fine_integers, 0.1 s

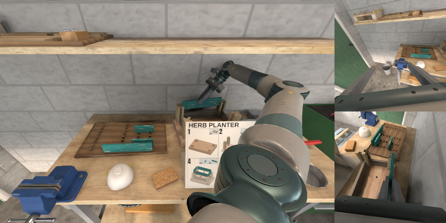R 426 -742 1065, 37 49 -79, 79 -61 0, 11. L 332 327 1397, 76 -34 -55, -42 -91 -2, 128. Base. Head -49 35. Camera 110 -67 1488, 54 -61 -57, -75 -66 0
42580,-74155,106549,-24478,-12089,-8269,1108,33167,32690,139709,25490,-5781,13773,12800,0,0,0,-8493,6108

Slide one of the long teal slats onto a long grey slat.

42540,-74242,104003,-24509,-12086,-8270,0,33155,32689,139710,25475,-5765,13776,12800,-3,-7,2,-8473,6107
